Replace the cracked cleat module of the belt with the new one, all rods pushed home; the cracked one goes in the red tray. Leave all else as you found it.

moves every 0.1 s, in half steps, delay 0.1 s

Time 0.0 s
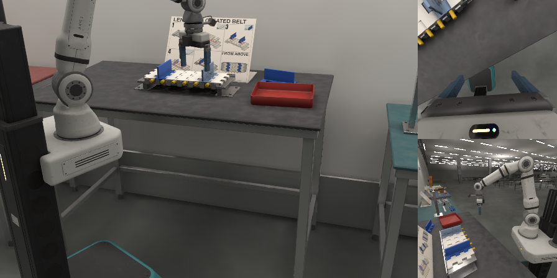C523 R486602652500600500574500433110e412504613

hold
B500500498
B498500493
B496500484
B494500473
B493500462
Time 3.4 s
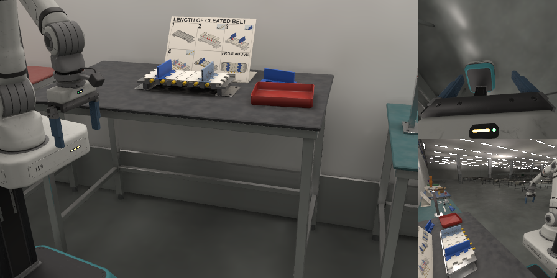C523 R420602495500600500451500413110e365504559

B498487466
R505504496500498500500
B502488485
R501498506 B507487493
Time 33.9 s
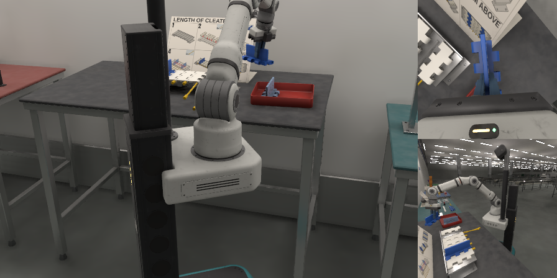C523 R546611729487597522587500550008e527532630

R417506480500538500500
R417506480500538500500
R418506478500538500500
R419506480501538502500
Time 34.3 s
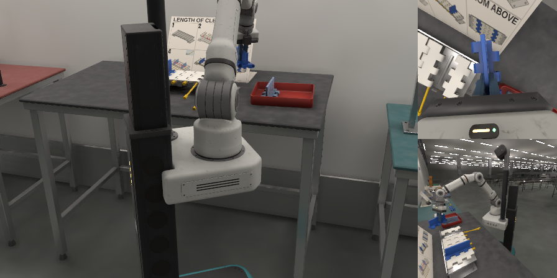C523 R528613725495597525597499523008e517524624

R419506480501538502500
R419504480500538500500
R417506480498538501500
R419506480498536501500
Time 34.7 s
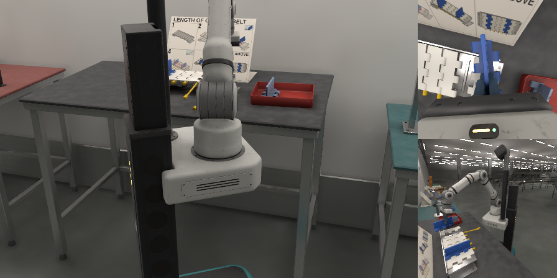C523 R511614721502597526600500495008e508521620

R426506481500534500500
R434506483501530502500
R452514488501522502500
R471524492500514500500
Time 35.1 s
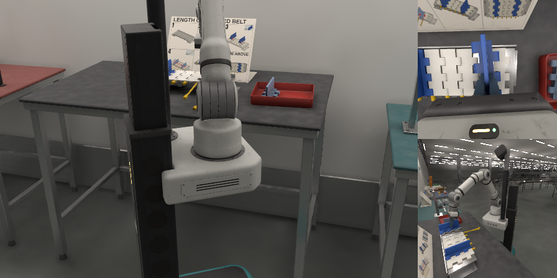C523 R497616717507597525597500474008e501520619

R488520495
R495510498500502500500
hold
hold
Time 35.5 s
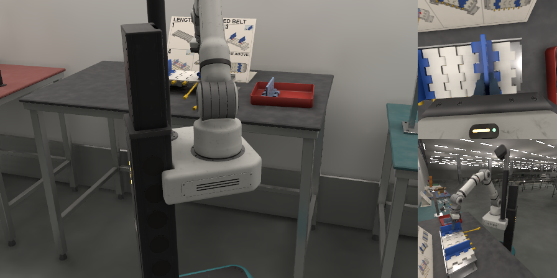C523 R495619717508597524596500471008e500521620

hold
R502498499
hold
hold
R500508500
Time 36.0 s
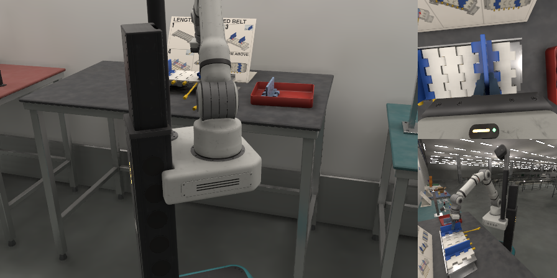C523 R496619717508597524596500471008e500521620

R499518498498500501500
R501524497
R502522499498500501500
R500522500
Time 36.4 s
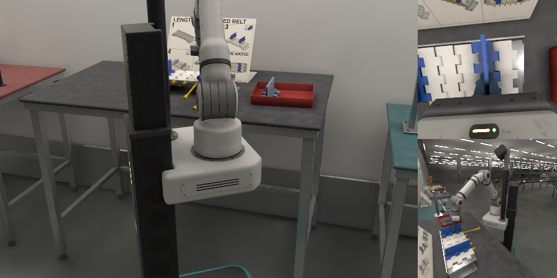C523 R496624717507597523596500471008e500522622

R499520498
R499514498
hold
R499502498
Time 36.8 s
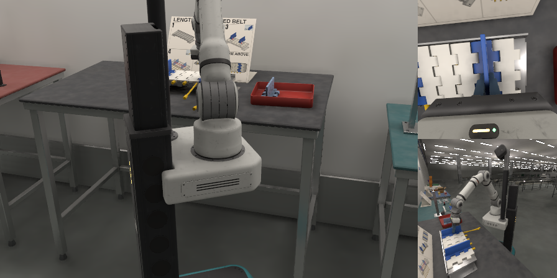C523 R496627717507597524596500471008e500523623

hold
hold
R500502500498500501518
hold
hold
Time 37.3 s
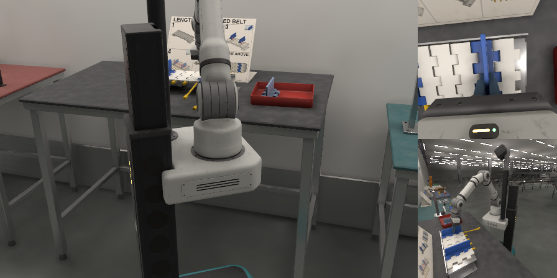C523 R496627717507597524596500471011e500523623

hold
hold
hold
R499498498
R497498488
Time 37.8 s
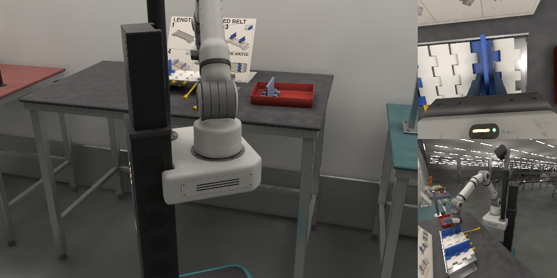C523 R496627717507597523596500471026e500523623

R491498473498500501500
R483496448496500502500
R477494425494500501500
R470494406492500502500
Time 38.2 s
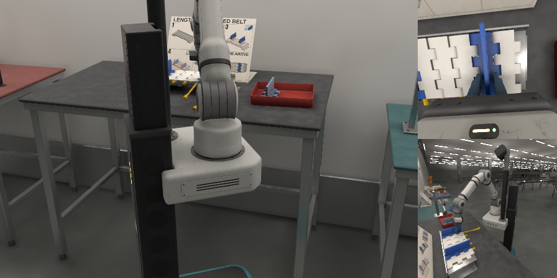C523 R493627709506597522596500471026e499518616

R465496397492500502500
R459500398492500502500
R453502399492500502500
R448504403490500503500
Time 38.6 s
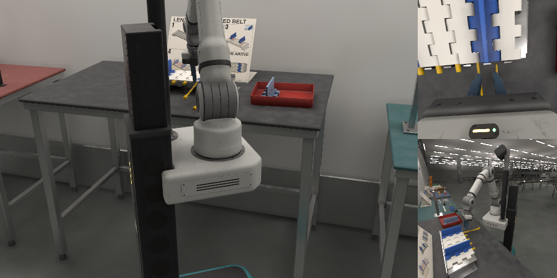C523 R485626688505598517596500471026e497511604

R450506407491500504500
R459520425493500504500
R470534443
R482544467496500500500
